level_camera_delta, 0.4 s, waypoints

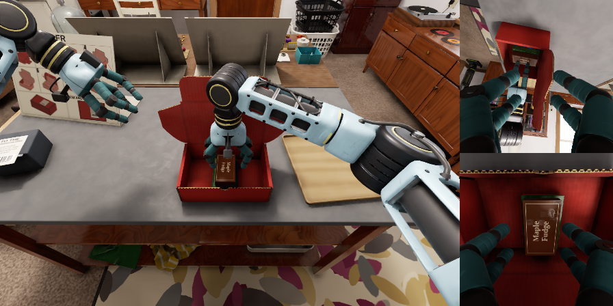R -3 438 362, 0 100 1, -100 0 0, 64, tips 18 -40 131, 19 40 131, -19 40 131, -19 -40 131. L -234 296 403, 65 76 0, -13 11 99, 40, tips 19 28 131, 19 -28 131, -19 -28 131, -19 28 131. Base. Head 0 49. Camera 1310, 0 75 66, 100 0 0

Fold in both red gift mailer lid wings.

R639439488505460516501t500499500i500500500m500501500r500500500 L501500500500500500500t500499500i500500500m500500500r500500500 B500500500
